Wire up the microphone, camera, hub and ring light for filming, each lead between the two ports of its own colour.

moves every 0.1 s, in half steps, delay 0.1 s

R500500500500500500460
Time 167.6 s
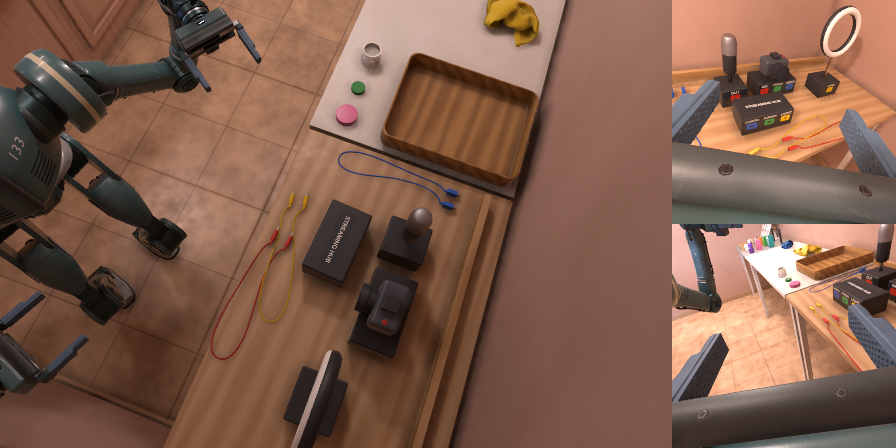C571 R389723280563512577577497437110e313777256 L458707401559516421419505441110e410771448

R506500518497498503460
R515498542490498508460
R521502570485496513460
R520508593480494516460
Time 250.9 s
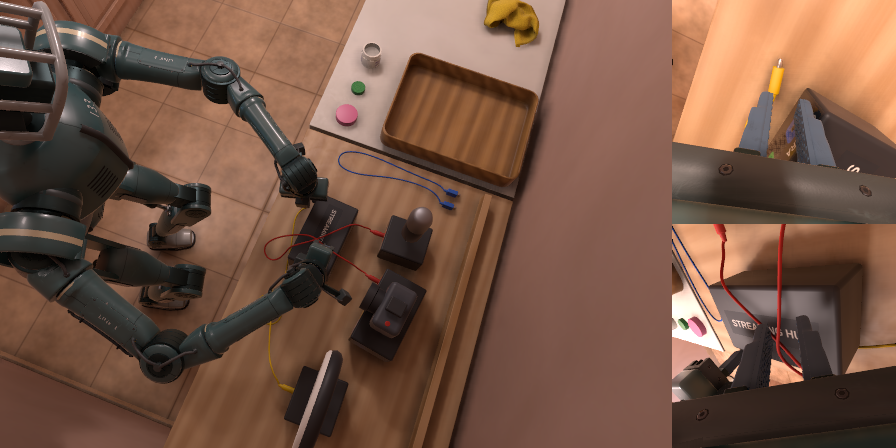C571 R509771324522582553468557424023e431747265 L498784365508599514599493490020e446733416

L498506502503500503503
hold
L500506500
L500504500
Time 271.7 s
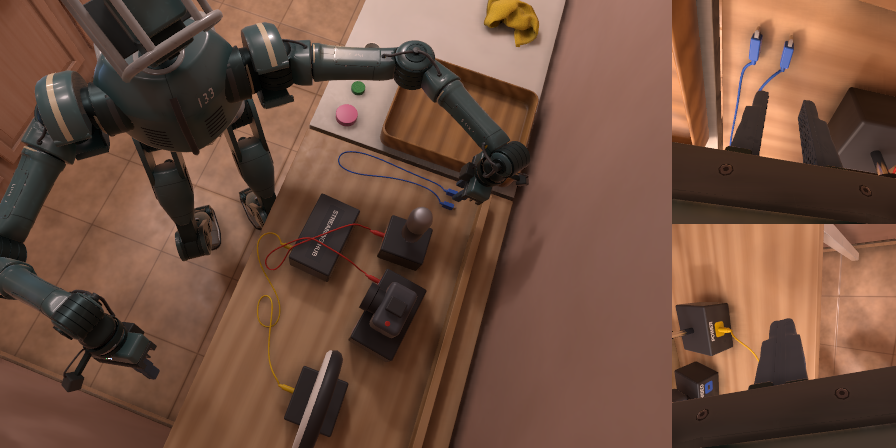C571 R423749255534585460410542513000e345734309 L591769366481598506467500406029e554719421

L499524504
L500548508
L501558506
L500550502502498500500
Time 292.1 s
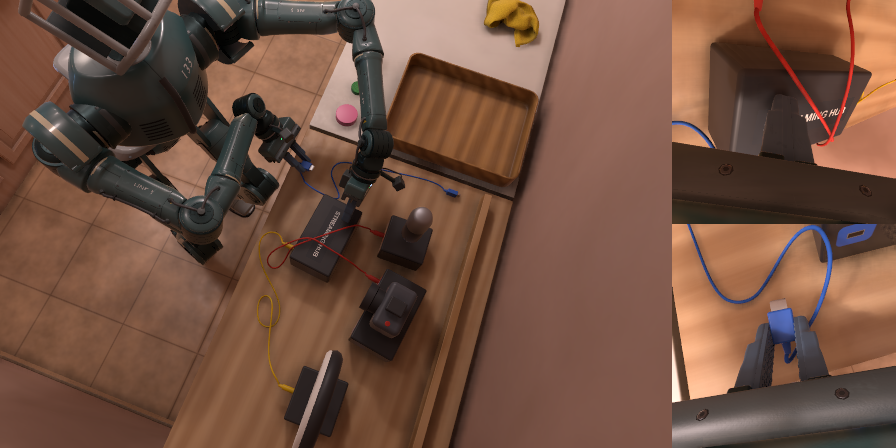C571 R495784387560573469454500411020e442737332 L521775348476581447465442427000e522718450

R502502498
hold
R502502498
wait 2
R502476509501492504500
R503448521503484507500
R503422531504478511500
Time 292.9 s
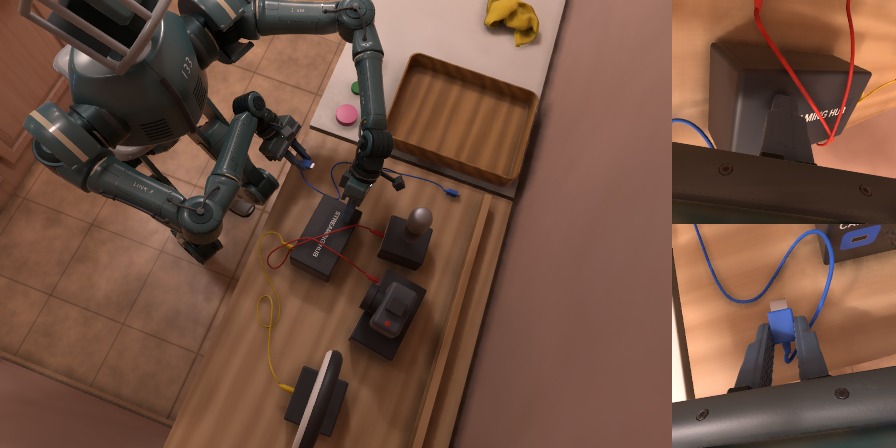C571 R495780388560574471457500410020e442736332 L521775348476581447465442427000e522718450

R504408538505472513500
R504400538505470515500
R504404538505470513500
R503422531504476511500
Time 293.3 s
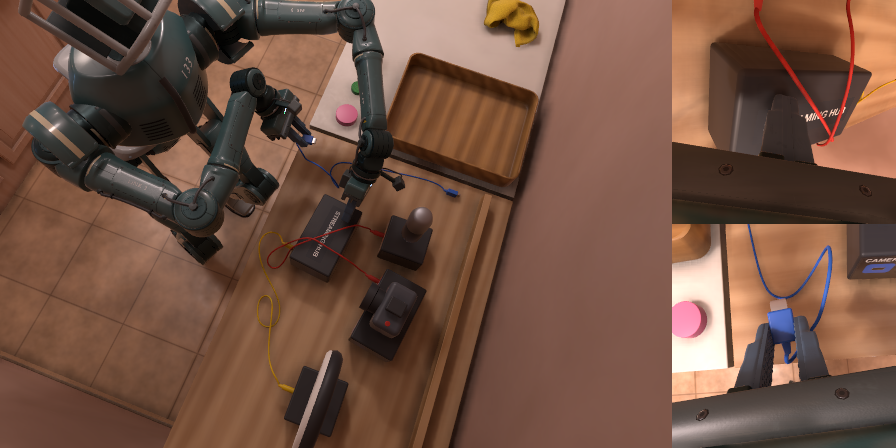C571 R496760396557581485476499403020e443726332 L521775348476581447465442427000e522718450

R503444521503482507500
R502470511501490504500
hold
hold
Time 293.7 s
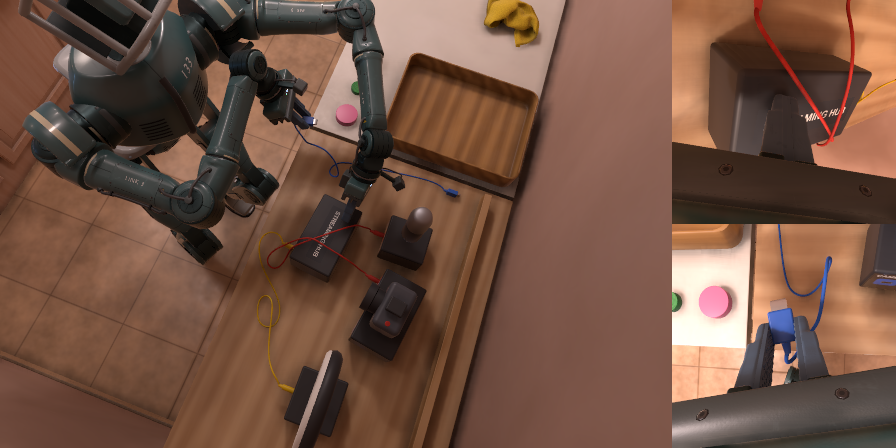C571 R496750400554584493487500401020e444720334 L521775348476581447465442427000e522718450

hold
hold
hold
R510522502500498500500
R521546509502496502500
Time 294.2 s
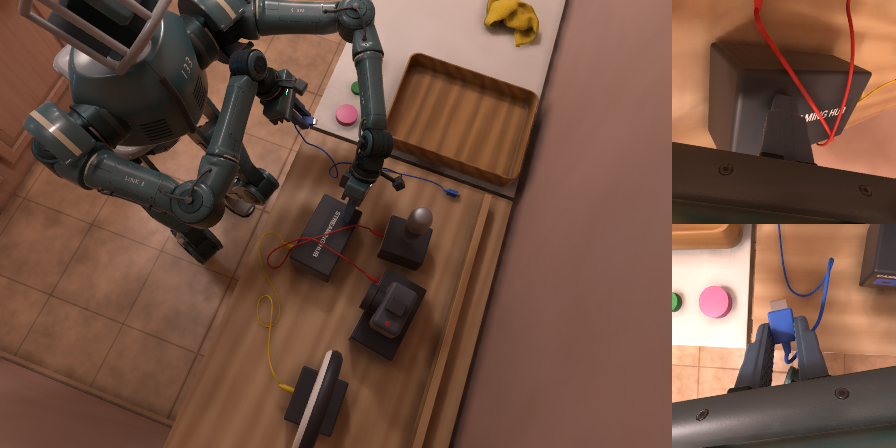C571 R496750400554584493487500401020e444720334 L521775348476581447465442427000e522718450

R529570515501492504500
R531582517501490504500
R529592515502490502500
R526596510502492502500
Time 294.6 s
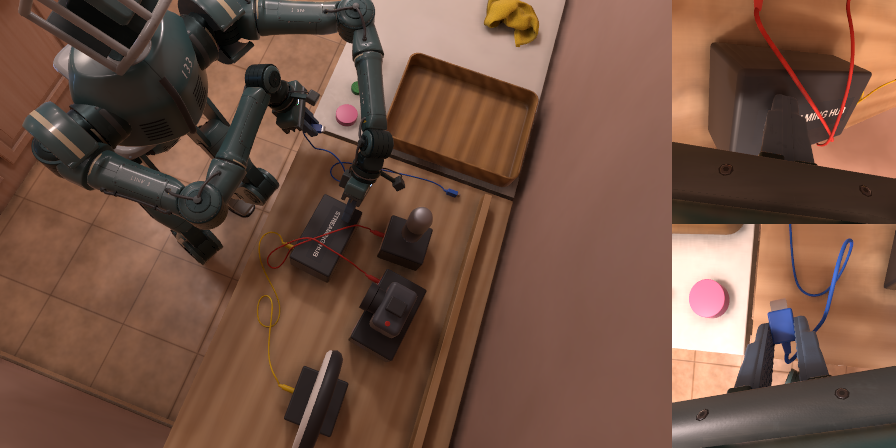C571 R502768404552585497494500400020e445729337 L521775348476581447465442427000e522718450

R520596502
R513590497
R509574496
R507552497
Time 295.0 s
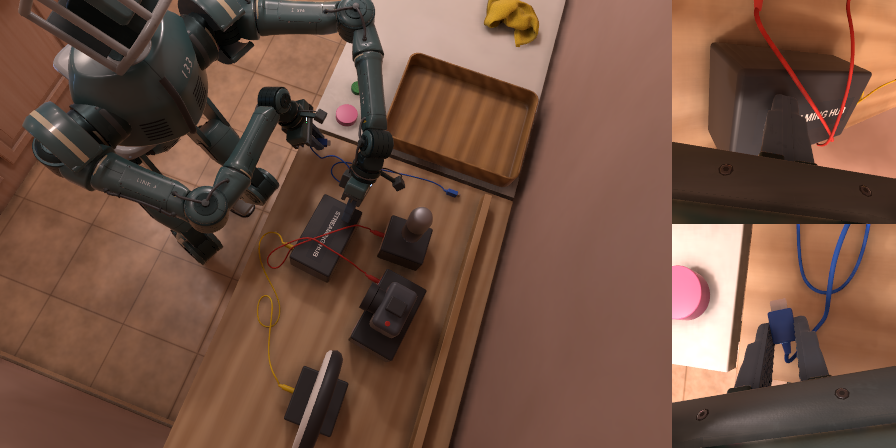C571 R505787404551586498496500400020e444738338 L521775348476581447465442427000e522718450

R504528499
hold
R500500498
hold
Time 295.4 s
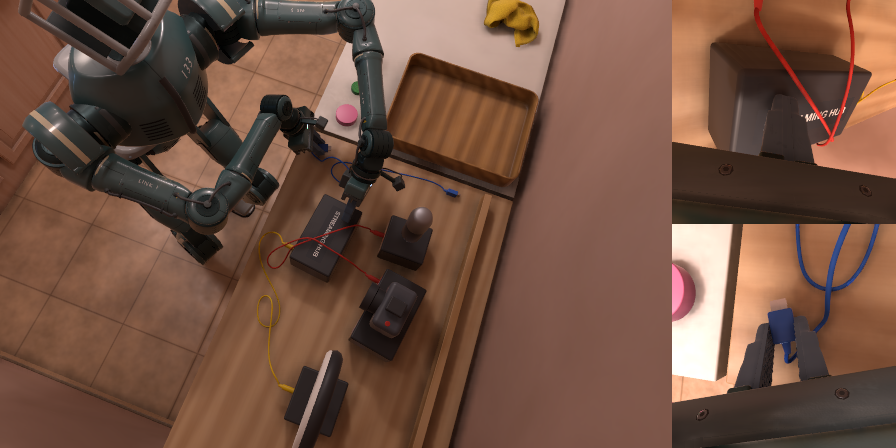C571 R506790404551586498496500400020e444740338 L521775348476581447465442427000e522718450

hold
hold
hold
R489500477499508496500
R474502453497516493500
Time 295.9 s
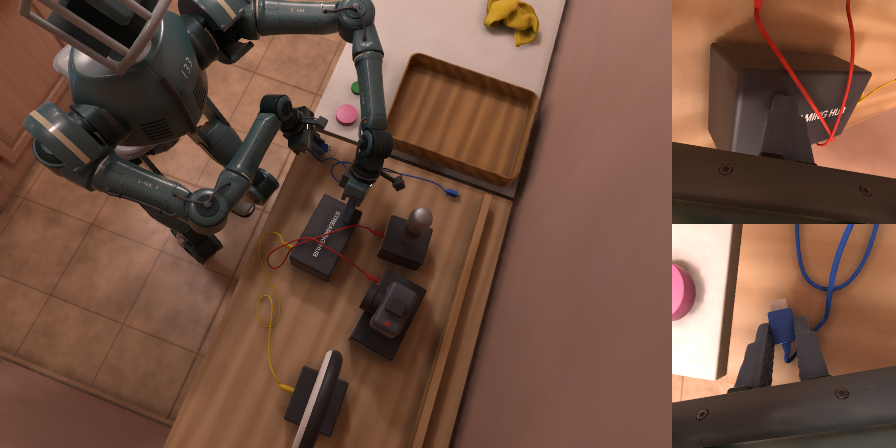C571 R505790402552585496494500400020e444740337 L521775348476581447465442427000e522718450

R460502431498522491500
R455502420496526489500
R452502413497528487500
R456500412497528487500
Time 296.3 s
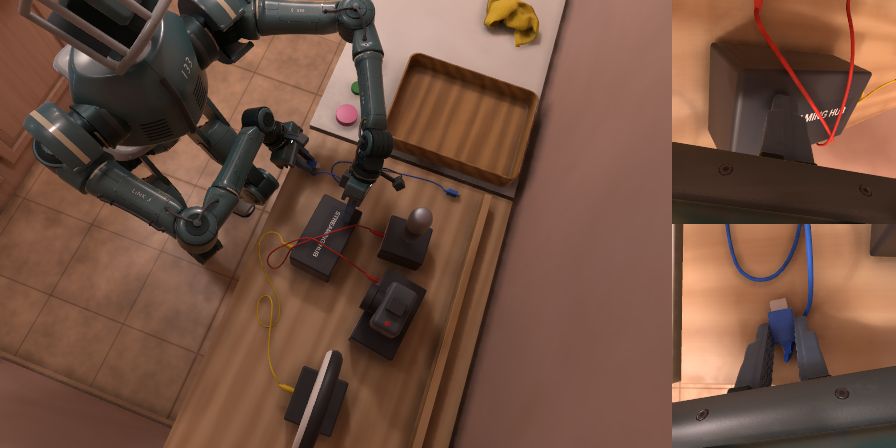C571 R496790386558580485476499403020e438741324 L521775348476581447465442427000e522718450

R463500412496528489500
R471498413496528489500
R487494423496524491500
R506490436497518493500
